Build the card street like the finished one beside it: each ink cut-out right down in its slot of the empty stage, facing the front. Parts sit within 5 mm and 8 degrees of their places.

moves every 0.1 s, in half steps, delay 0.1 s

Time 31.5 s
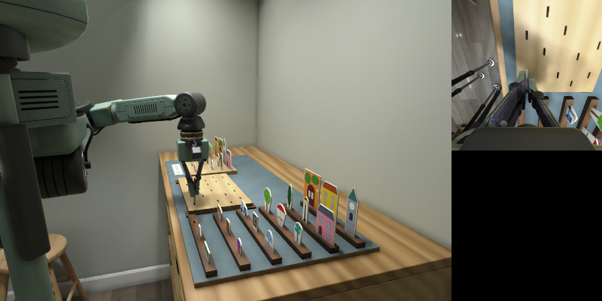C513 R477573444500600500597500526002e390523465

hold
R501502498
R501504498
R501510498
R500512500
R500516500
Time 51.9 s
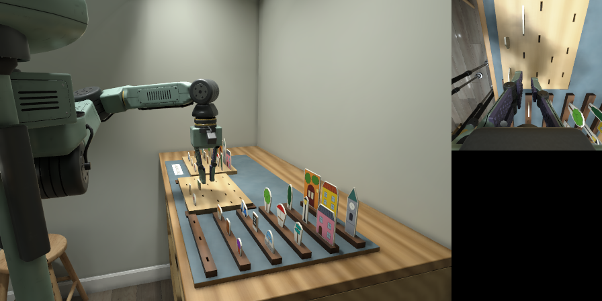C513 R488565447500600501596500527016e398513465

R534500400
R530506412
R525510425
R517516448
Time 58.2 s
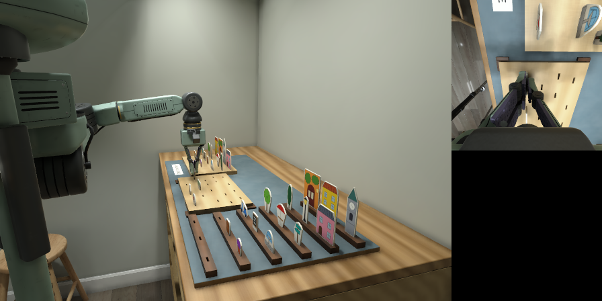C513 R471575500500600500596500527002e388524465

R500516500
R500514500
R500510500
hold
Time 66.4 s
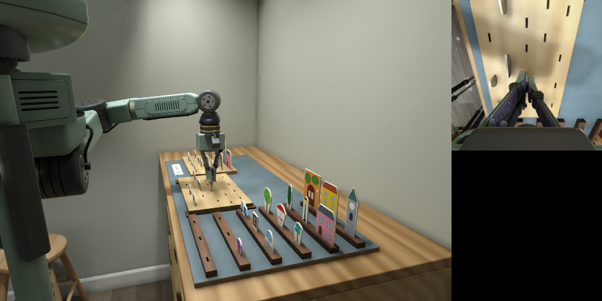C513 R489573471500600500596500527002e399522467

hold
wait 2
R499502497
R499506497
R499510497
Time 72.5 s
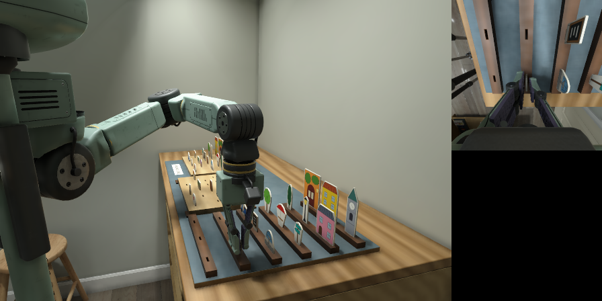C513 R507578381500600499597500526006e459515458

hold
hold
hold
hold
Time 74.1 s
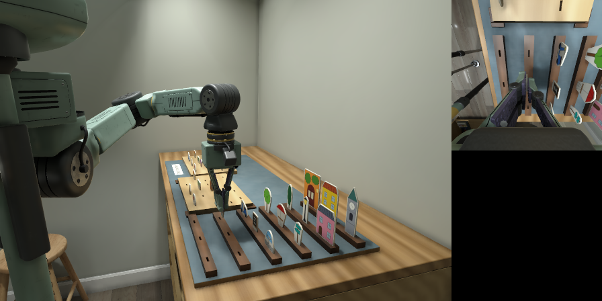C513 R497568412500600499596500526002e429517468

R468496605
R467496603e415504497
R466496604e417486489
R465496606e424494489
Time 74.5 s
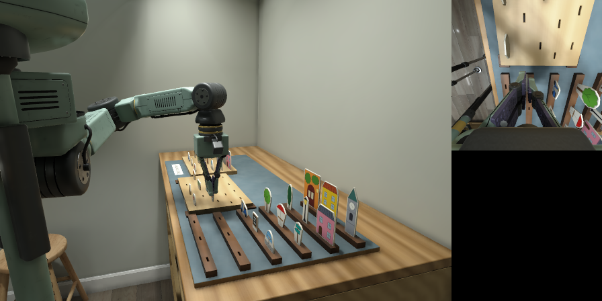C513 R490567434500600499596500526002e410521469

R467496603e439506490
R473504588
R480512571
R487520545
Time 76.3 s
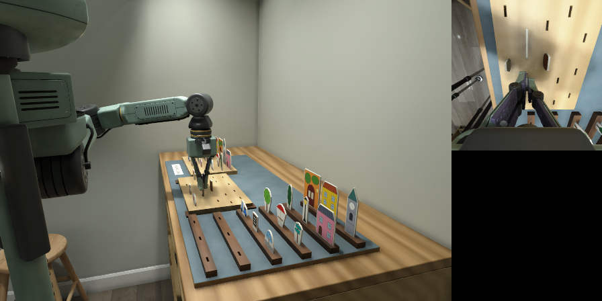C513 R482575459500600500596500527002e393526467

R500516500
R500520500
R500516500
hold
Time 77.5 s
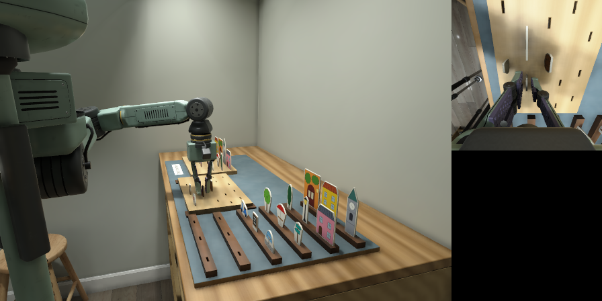C513 R482578459500600500596500527016e393527467

R501468498
R508448493
R515438485e518450496
R529446468e531434494
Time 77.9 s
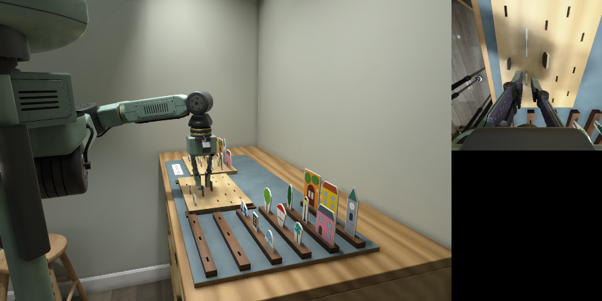C513 R483571458500600500596500527016e394524466

R543464450e549444497
R559484434e569464503
R572496423
R573504419
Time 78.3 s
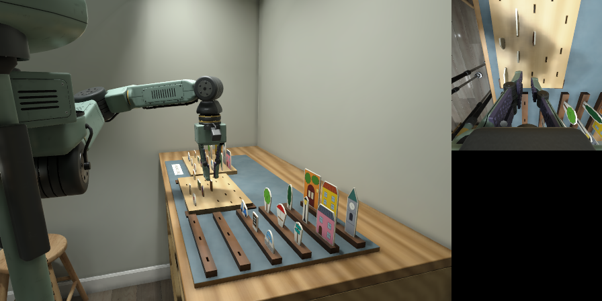C513 R492563449500600500596500527016e404512466

R574504417e601500502
R565508426e593510500
R557512437
R539518457
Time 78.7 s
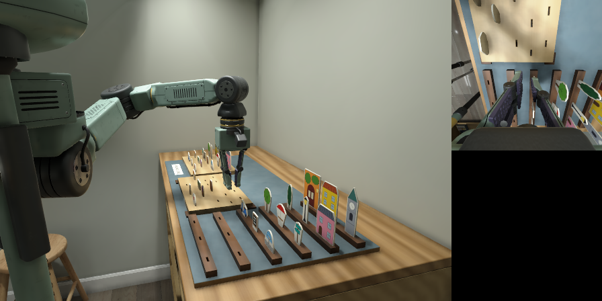C513 R507564432500600500596500527016e424511467

R523520474
R510520490498500499500
R505516496
R500512500
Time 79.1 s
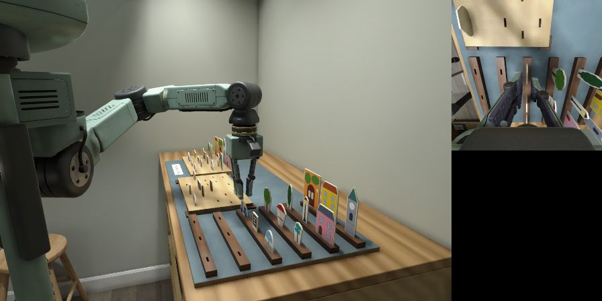C513 R513568426500600500596500527016e432512466

R500508500
hold
hold
hold
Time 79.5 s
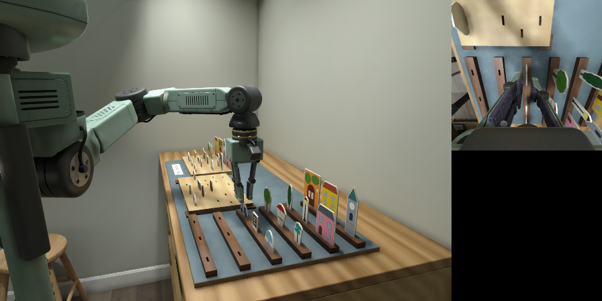C513 R513570425500600500596500527016e432513466

R500508500
R500518500
R499528502
R497534501
R500532500
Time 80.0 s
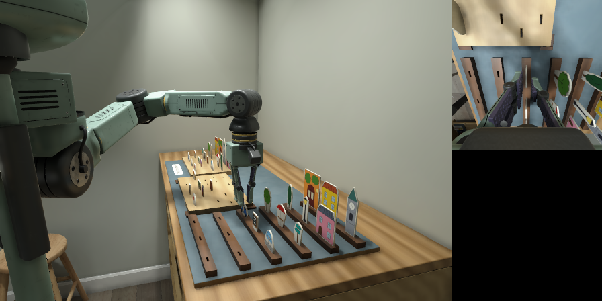C513 R513573426500600500596500526016e432515467

R500522500
hold
hold
R500500500
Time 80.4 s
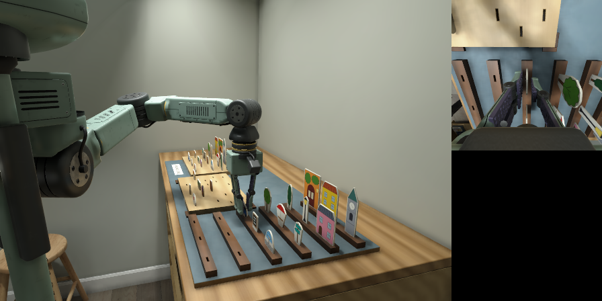C513 R513578426500600500596500526016e432517467

R500500500500500500484
hold
hold
hold
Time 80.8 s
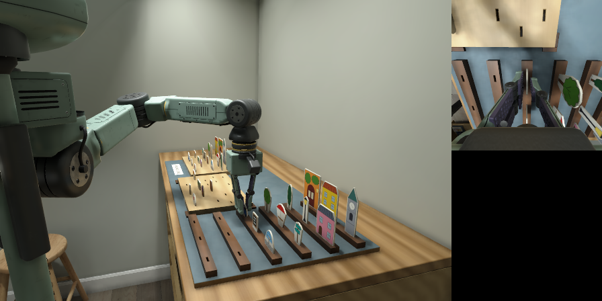C513 R513578426500600500596500526010e432517467

hold
hold
hold
hold
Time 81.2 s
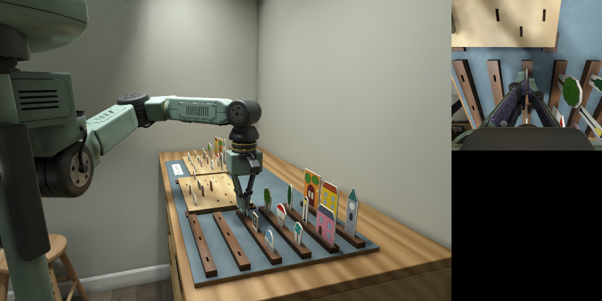C513 R513578426500600500596500526002e432517467

R500494500
R500482500
R497466505
R492450511
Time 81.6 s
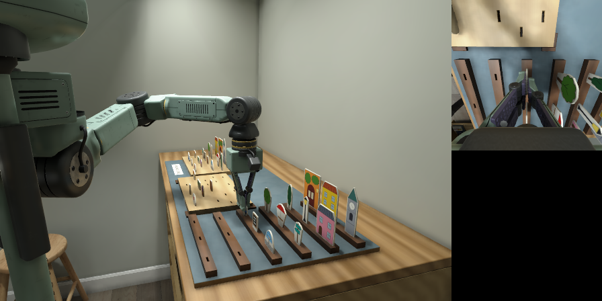C513 R513575426500600500596500526002e432516467

R478448529
R462460550
R447476569
R436486581
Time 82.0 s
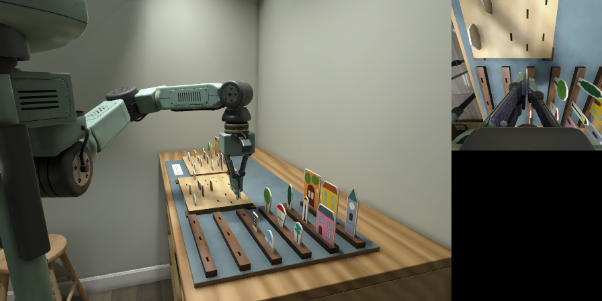C513 R507566433500600500596500526002e425513467

R430494587
R432496588
R433496586
R432494588
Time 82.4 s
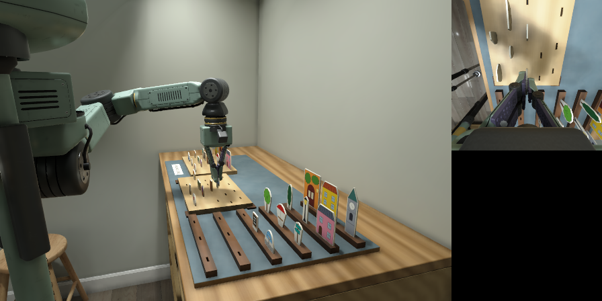C513 R492564451500600499596500526002e406515467

R432494588
R432494588
R433498586e438484476
R435500586e444478474
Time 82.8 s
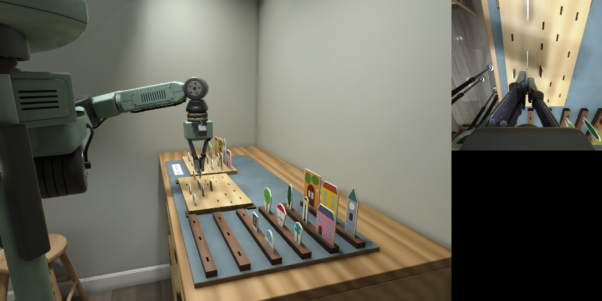C513 R478563470501600499596500526002e390519465

R444510574e458494482
R457528554
R472538535
R487536516
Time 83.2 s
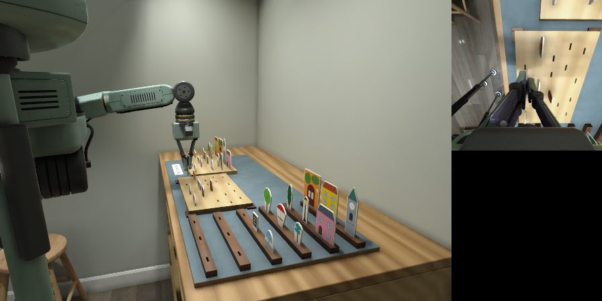C513 R467567484500600499596500526002e381518461

R497528505
R500522500
R500514500
R500508500
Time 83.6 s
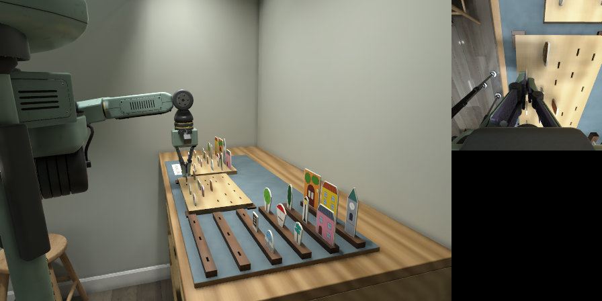C513 R466572485500600500596500526002e379521461

R500506500
hold
R500502500
hold
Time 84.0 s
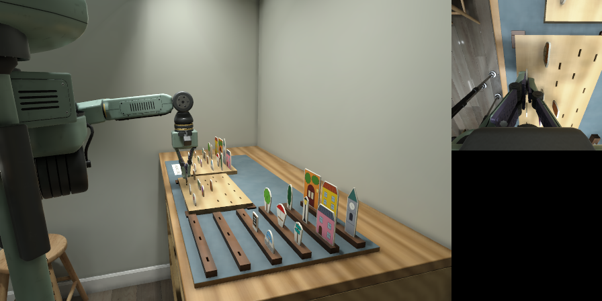C513 R466574485500600500596500526002e379522461

hold
R501502498
R501506498
R501510498
R500512500
R500514500
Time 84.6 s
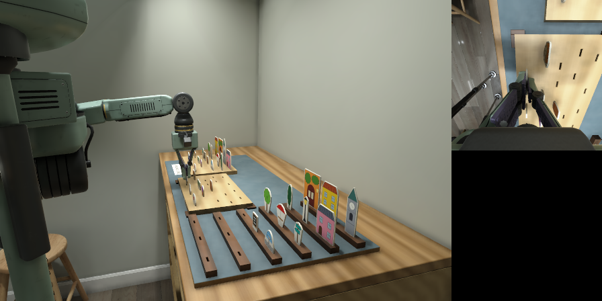C513 R466575485500600500596500526002e379522461

R500516500
R500518500
R501516498
hold
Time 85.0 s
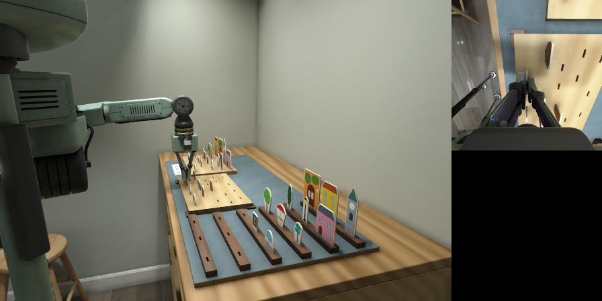C513 R466577485500600500596500527002e379523461

R501510498
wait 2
R501506498500500500510
R501502498
hold
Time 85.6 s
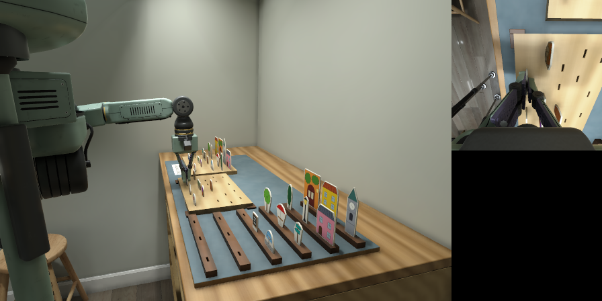C513 R466578485500600500596500527004e379524461

hold
hold
R501496503
R500484500
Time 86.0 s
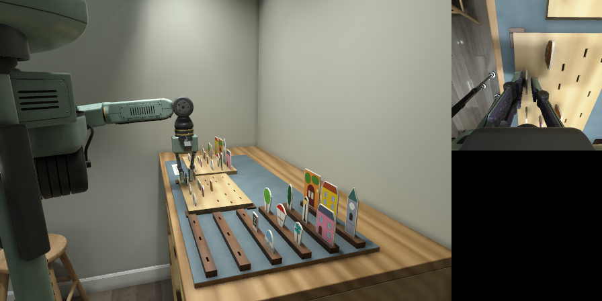C513 R466578485500600500596500527016e379524461

R501468498
R507448492
R513436480
R526442460
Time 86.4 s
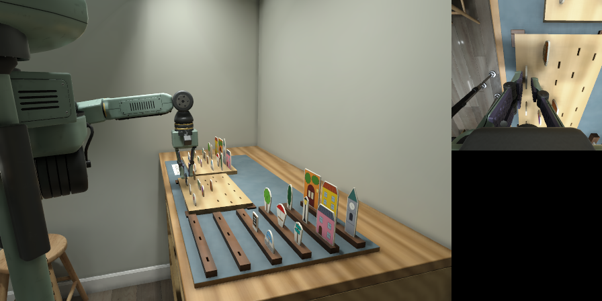C513 R466571484500600500596500527016e380520461

R540460440
R552482421
R559494409
R561498404
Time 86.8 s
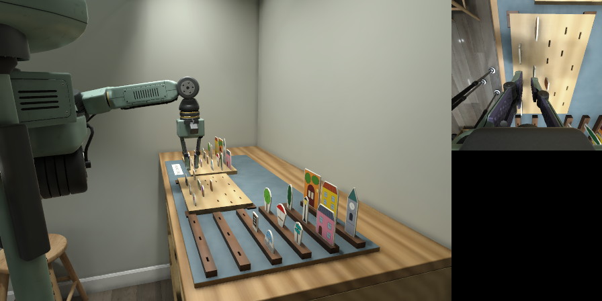C513 R474562472500600500596500527016e385514461

R564498403
R564498403
R562500406
R563500405
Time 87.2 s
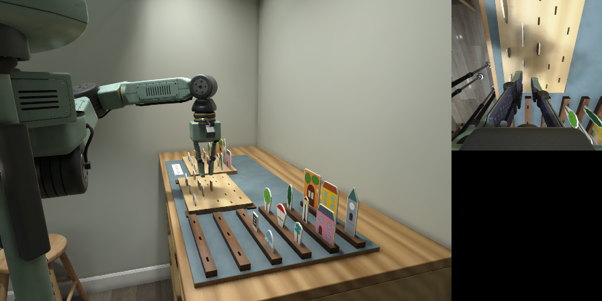C513 R487562452500600501596500527016e398510464

R564498403
R563498405
R561498404e602508501
R562498402e608516497
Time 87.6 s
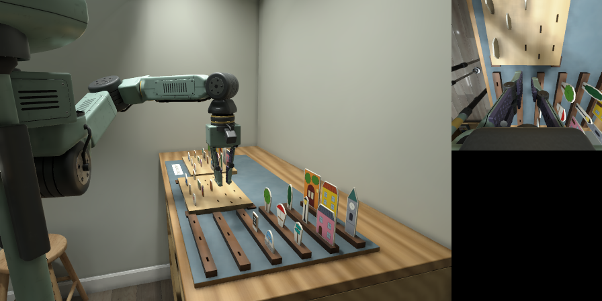C513 R501561432500600501596500527016e417505465

R563500405
R558506413
R546516427
R530524453
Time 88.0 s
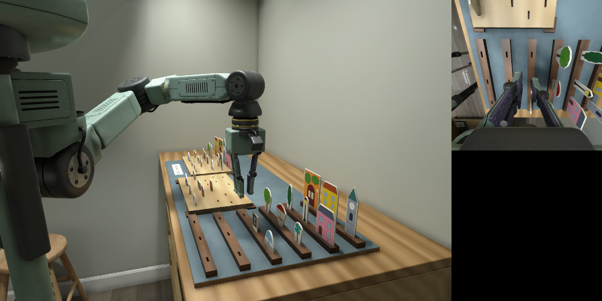C513 R514562412500600500596500527016e439505462

R518528476
R507524490
R502518496
R500512500
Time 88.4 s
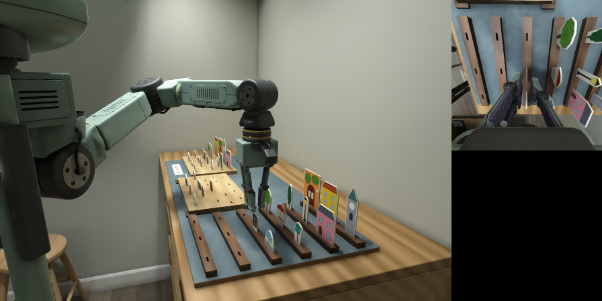C513 R518567405500600500596500527016e447506460

R499508502
R499504502
hold
hold
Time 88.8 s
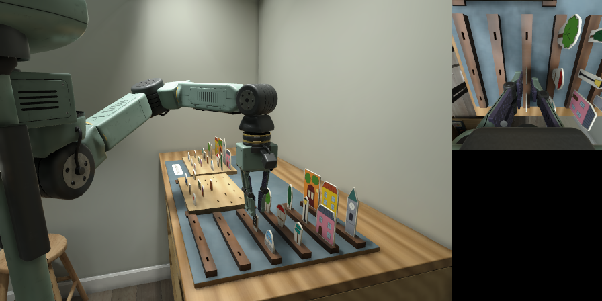C513 R518569405500600500596500527016e447507461

R500508500
R500518500
R500528500
R500532500
R500530500
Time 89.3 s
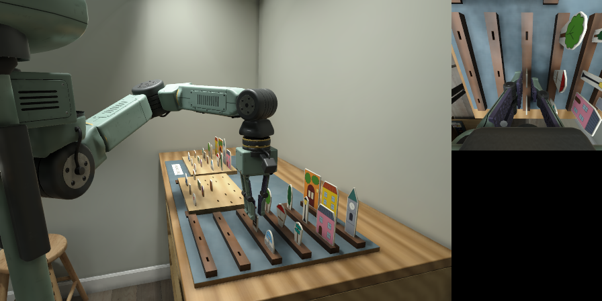C513 R518572406500600500596500527016e447509461

R499522502
hold
hold
hold
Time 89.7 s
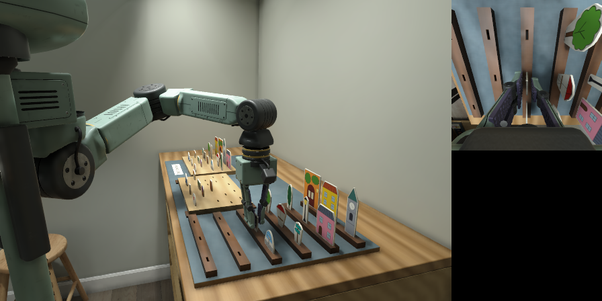C513 R518577406500600500596500527016e447511462

R500500500500500500484
hold
hold
hold
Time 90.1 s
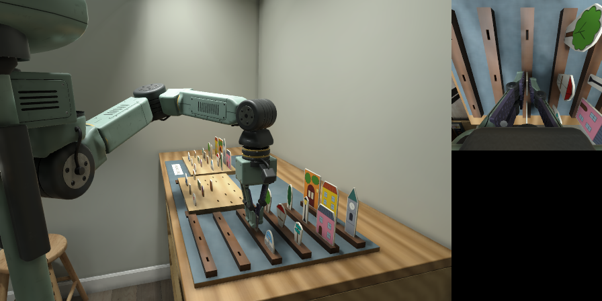C513 R518577406500600500596500527005e447511462

hold
hold
hold
hold
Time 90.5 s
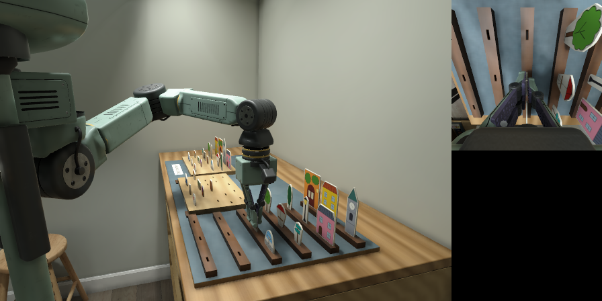C513 R518577406500600500596500527002e447511462

R500494500
R500482500
R498470508
R491462520
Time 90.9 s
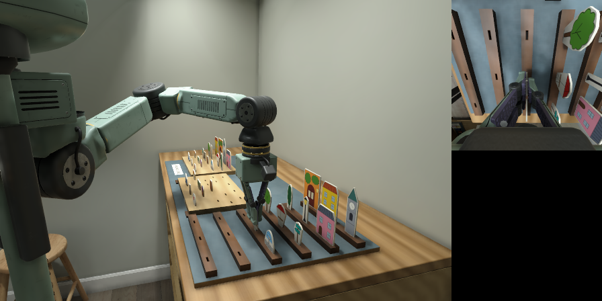C513 R518574406500600500596500527002e447510461

R482464542
R471472571
R463480594
R459486601
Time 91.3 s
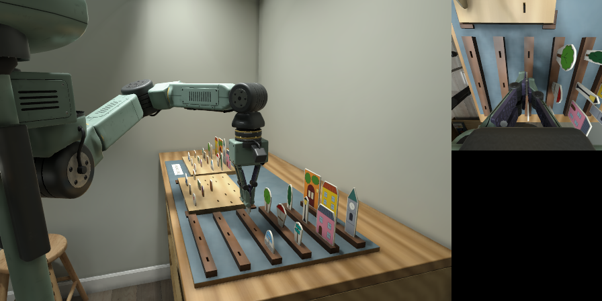C513 R513567417500600500596500527002e438508463

R456488601
R457488600
R460488599
R458488602
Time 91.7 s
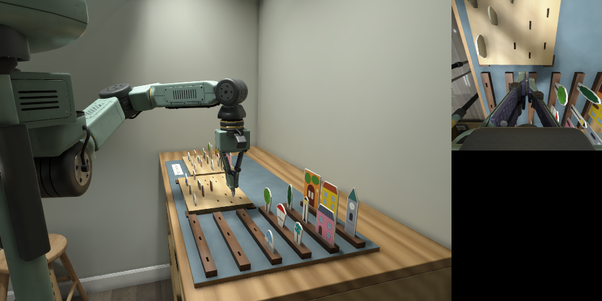C513 R505565435500600500596500526002e421511467

R458488602
R459488601
R458488598
R457488600
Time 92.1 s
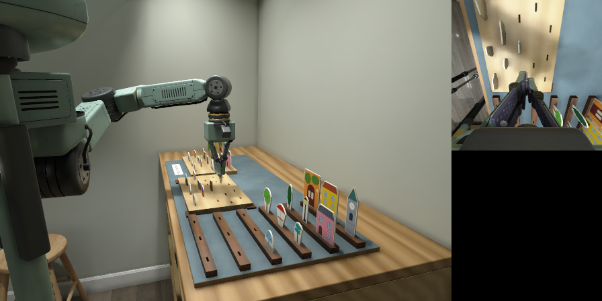C513 R495562460500600499596500526002e407513467

R460492599
R462500591
R469516574
R480536550
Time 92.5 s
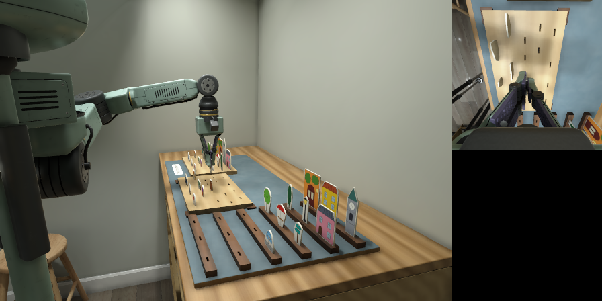C513 R487561480500600499596500527002e399516466

R488544530
R496540512
R499530502
R501520498
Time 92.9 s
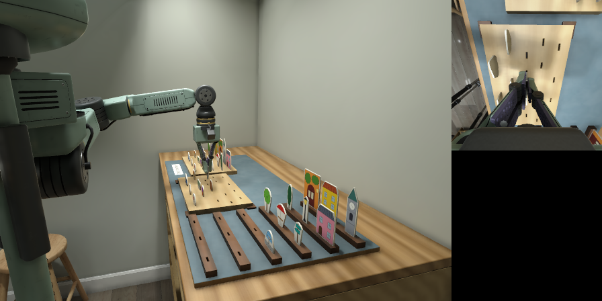C513 R484570485500600500596500526002e397520467

R501514498
R502508501
R502506501
R500504500
